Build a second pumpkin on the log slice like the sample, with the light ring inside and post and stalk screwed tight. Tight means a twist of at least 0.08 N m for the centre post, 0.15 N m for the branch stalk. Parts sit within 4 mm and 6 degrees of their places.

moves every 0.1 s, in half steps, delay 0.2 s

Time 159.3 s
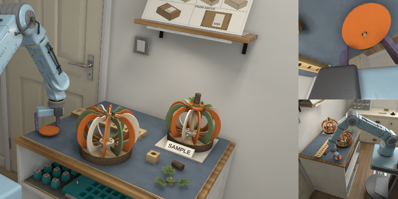C521 R416647532500600500415500447072e399533484

hold
R500500500500500500492
R500500500
hold
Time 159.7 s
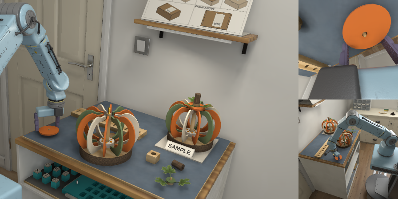C521 R416647532500600500417500444072e399533484

hold
hold
R500500500500500500492
hold
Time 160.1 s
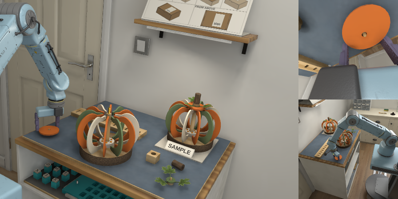C521 R416647532500600500417500444070e399533484

hold
R500498500
R500488500
R502474501
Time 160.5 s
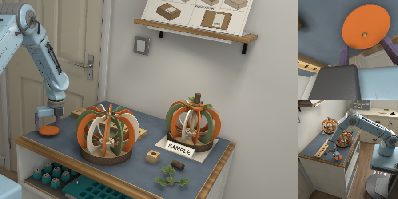C521 R416647532500600500417500444069e399533484

R507464499
R514458493500498500500
R530440487500496500500
R546424481500494500500e530452459
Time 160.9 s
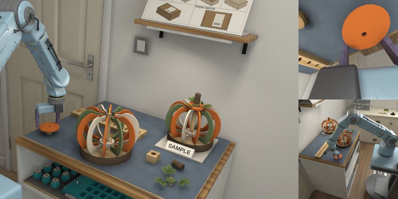C521 R416642532500600500417500444069e399530482

R561408477500494500500
R566400475500494500500
R569402474500492500500
R577406471498492499500
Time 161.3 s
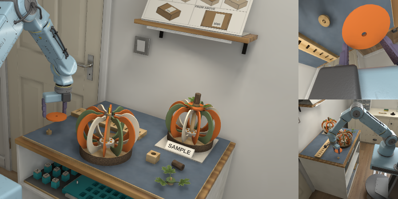C521 R426626528500600500419500441069e404519473

R587420467498490499500
R595432464500490500500
R606452460500490500500
R611470458500488500500
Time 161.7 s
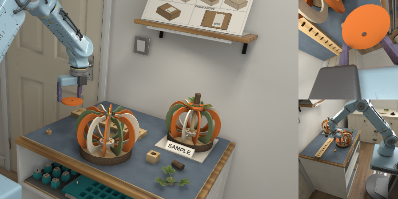C521 R442606521500600500423500436069e411510461

R605490462500488500500
R595504464500488500500
R566514475
R538518484500496500500
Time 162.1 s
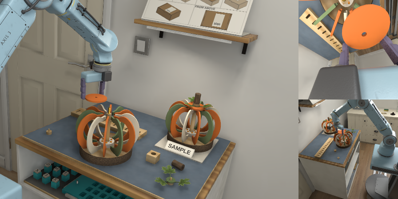C521 R466599513499600500429500429069e422509456

R515514496
R505510498
hold
hold
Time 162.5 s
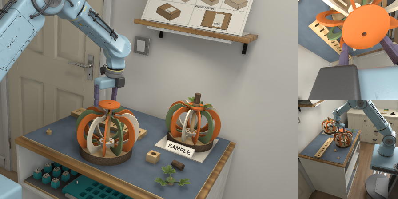C521 R476602509499600500432500426069e429512456

hold
R499508502
R499516502
hold
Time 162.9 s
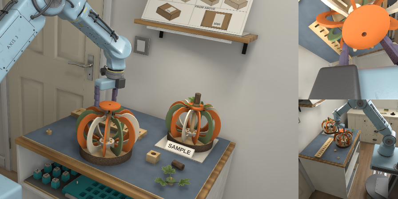C521 R476602509499600500432500427069e429512456

hold
hold
hold
R500510500
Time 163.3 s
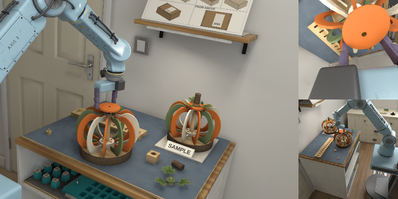C521 R476604509499600500432500426069e429513456

R500520500
R500524500
R500522500
R500514500
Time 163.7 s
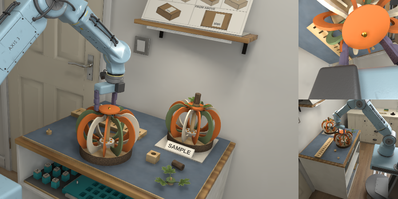C521 R476607509499600500432500426069e430513457

hold
hold
hold
hold
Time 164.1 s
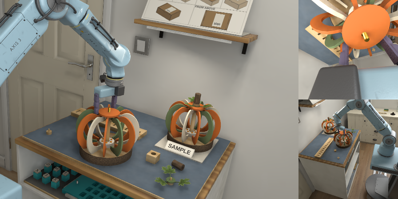C521 R476609509499600500432500426069e430515458

hold
hold
R500500500500500500510
R499500502
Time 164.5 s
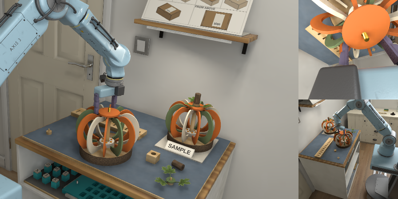C521 R476609509499600500432500426069e430515458

hold
R498500504
R498496504
R499488502
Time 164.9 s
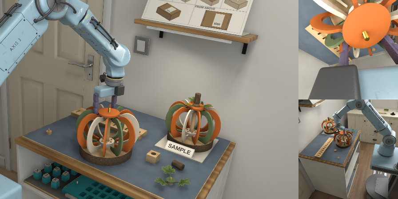C521 R476609510499600500432500426072e430515458

R503468499e498488484
R509450495
R530448478500496500500
R554458459500492500463
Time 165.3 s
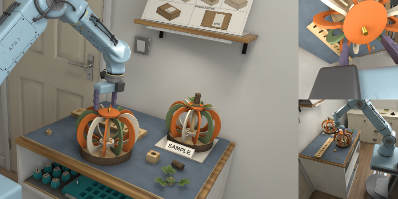C521 R476605510499600500432500426072e430514457

R578472439500492500500
R595484427500490500500
R599508422500488500500
R598532424500488500500
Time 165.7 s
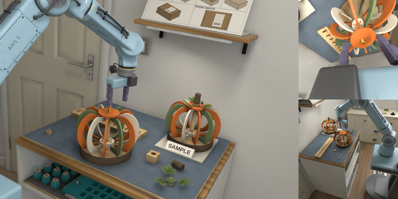C521 R489596500500600500436500423058e434511451

R589554430500490500500
R583570434500492500500
R578582439499492497500
R577588441499490497500
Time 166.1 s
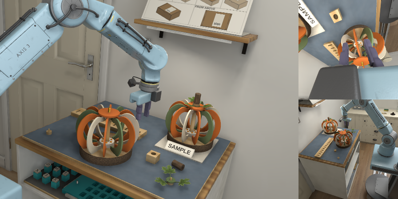C521 R512607482499600500444500417035e451518444

R575588442500490500500
R573586441500492500500
R569582444500492500500e568568471
R562574451501494498500
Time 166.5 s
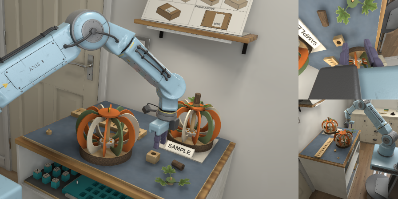C521 R527623471499600500449500414035e462528442

R544558465501496498500
R523542482
R510524493
R503512497
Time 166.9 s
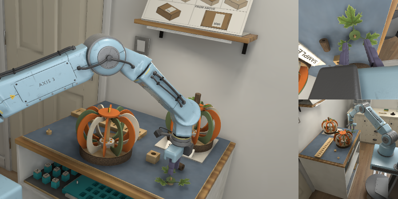C521 R538638462500600500453500412035e475542436

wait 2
R500500500
hold
R500508500500498500500
R500520500
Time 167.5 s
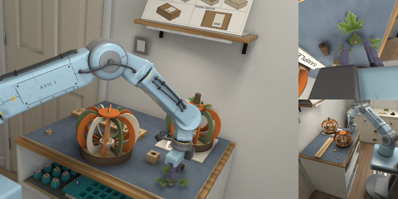C521 R539640461500600500453500412035e476544436

R500530500
R500530500498500499500
R500522500
hold
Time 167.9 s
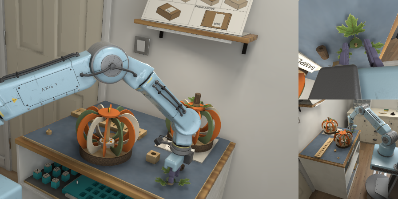C521 R539645461500600500453500412035e477547436

hold
R500500500500500500489
R500500500
hold
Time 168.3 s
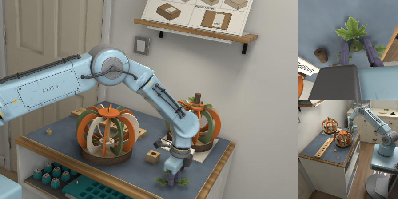C521 R539647461500600499453500411035e478548437

hold
hold
R501500503500500500492
hold
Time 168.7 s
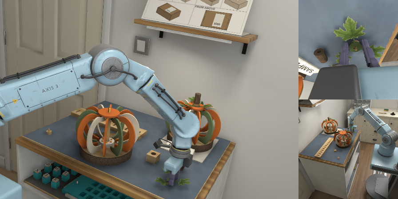C521 R539647461500600499453499411030e478548437

hold
R501486503
R499472502
R493462506
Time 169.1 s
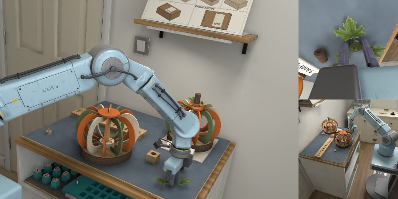C521 R539647461500600499453499411030e478549437

R483456512
R469442521
R454426530
R443414538
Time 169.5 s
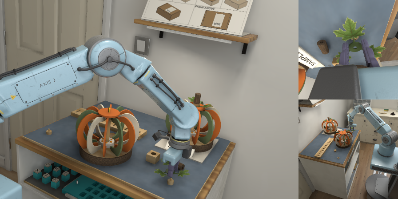C521 R536638463500600499453500411030e475543437

R437406542
R434402543
R434402543500498500500
R434402545
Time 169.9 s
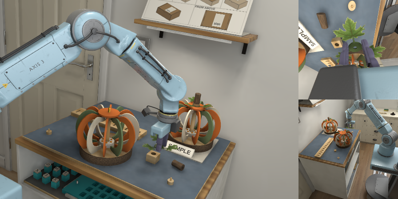C521 R524619471501600499453500412030e463528440

R430404547e438446496
R424418551
R414434558
R405468564501498503500
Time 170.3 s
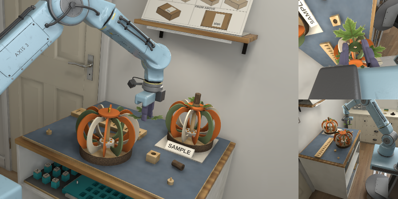C521 R509598481501600500454500411030e448514440

R401500567
R409528560
R422542550
R449542534
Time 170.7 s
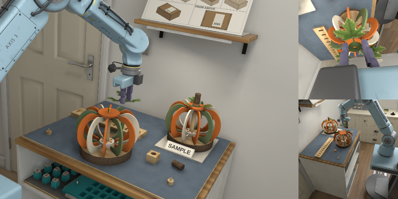C521 R488593494500600500455500411030e436507443

R471536520
R488522508
R497512503
hold
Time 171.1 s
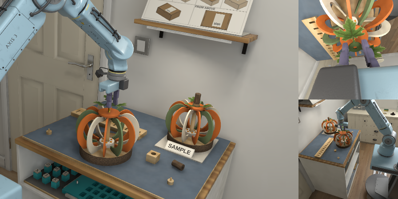C521 R478602501500600500455500411030e431508449

hold
hold
R501508498
R503514499
R502512501
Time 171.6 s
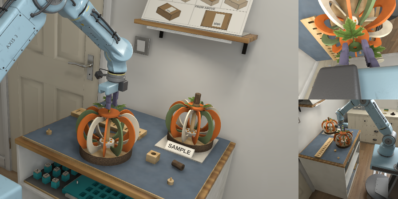C521 R478602501500600500455500411030e432509449

R500504500
hold
hold
R500506500
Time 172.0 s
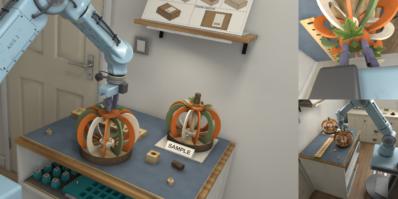C521 R478605501500600500455500411030e432510450

R500514500
R500516500
R500514500
R500508500
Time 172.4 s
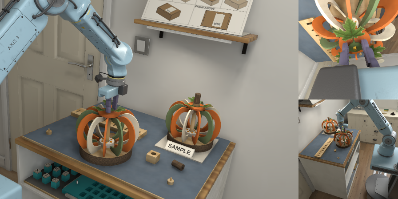C521 R478606501500600500455500411030e433510450

hold
hold
R500500500500500500510
R502500501500500500505
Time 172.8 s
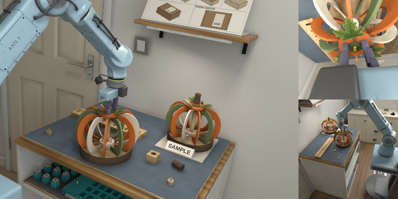C521 R478608501500600500455500411030e433511451

hold
R502496501
R502482501
R498466504
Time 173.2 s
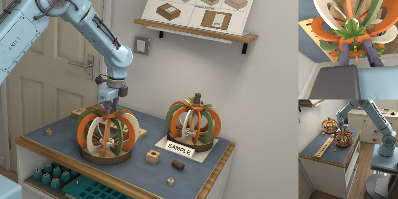C521 R478608501500600500455500411035e433511451

R488454512
R473452525
R450458548
R428472566
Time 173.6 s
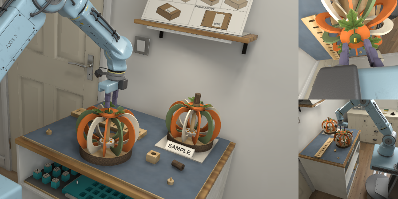C521 R477600503500600500455500411035e431509450

R416502578500502500500
R414532578
R429568564e486534551
R446596550
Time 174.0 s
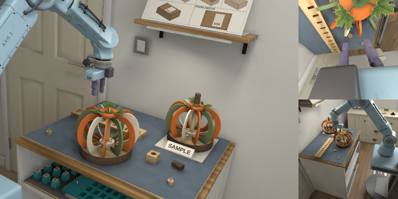C521 R461597517500600500454500411035e423509454

R461614537500500500500
R469618530
R474610523
R478600521
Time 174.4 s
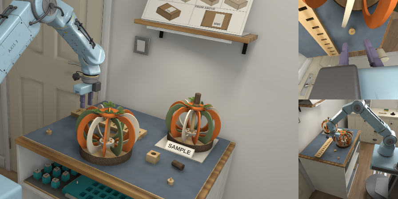C521 R450618527500600499454499411035e421518466

R483574514
R492548507
R497526501
R500512500
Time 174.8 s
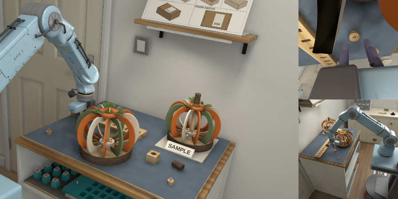C521 R445637531500600500454500411035e421530477

R500504500
hold
hold
R500512500500502500500
R500526500
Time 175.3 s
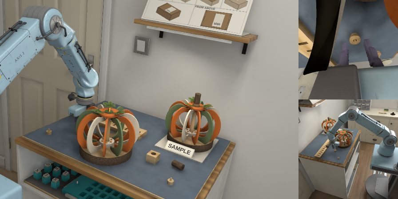C521 R445640531500600500454500411035e422532478

R500530500
R498526499
R500514500
R500506500
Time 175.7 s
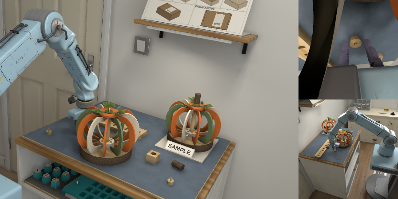C521 R445644531500600500453500412035e422535480

R500500500
R500500500500500500489
hold
R500500500
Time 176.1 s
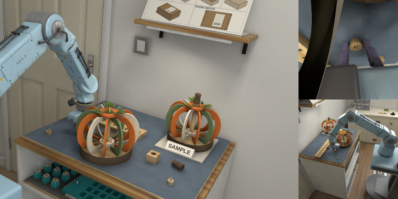C521 R445646531500600500453500412035e422536480

hold
hold
R501500503500500500494
hold
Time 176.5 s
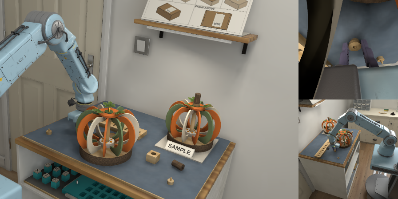C521 R445646531500600500453500412029e422536480

hold
R500486500
R500472500
R503458497
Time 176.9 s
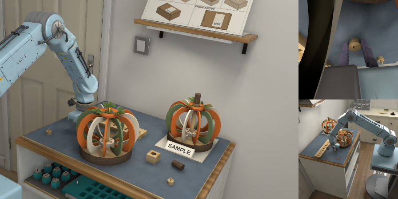C521 R445646531500600499453499412028e422536480

R509446491
R516422485e503450464
R520400480e502440452
R526386477e498436446
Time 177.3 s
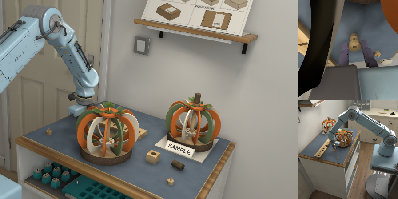C521 R446638530500600500453500412028e421531477

R527380475e495438443
R535380467500498500500
R546390457
R564418441500498500500
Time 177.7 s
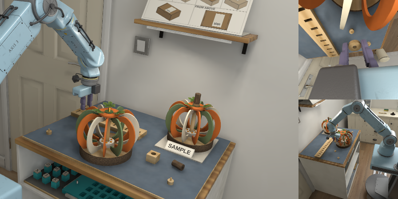C521 R451614526500600500453500412028e421517465

R577454427
R584490422500498500500
R577516427
R554528450500498500500
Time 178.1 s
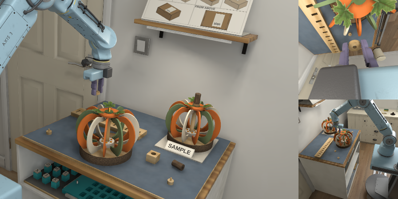C521 R464596513500600500455500411028e424508453

R531528470
R513520486
R503512497
R500506500
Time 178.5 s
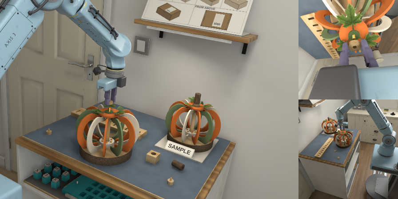C521 R476600501500600500456500410028e430508449

hold
hold
hold
R500506500
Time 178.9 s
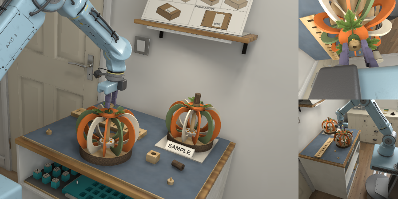C521 R477602501500600500456500410028e431508449

R502512501
R501512503
R499504502
hold
hold
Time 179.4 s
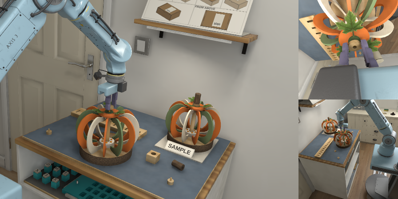C521 R477604501500600500456500410028e432509450

R501512498
R501522498
R500518500
hold
